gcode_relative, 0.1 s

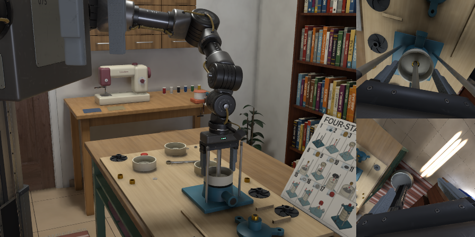R 425 -434 537, 0 0 -100, 0 -100 0, 110. L 495 259 113, 0 0 -100, -81 -59 0, 88. Base. Camera 622 -880 579, -21 94 -26, 98 22 0

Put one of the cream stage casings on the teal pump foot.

T2 G91 G1 X-0.5 Y-0.2 Z-1.2 A0.0 B0.0 C0.0 S84.4
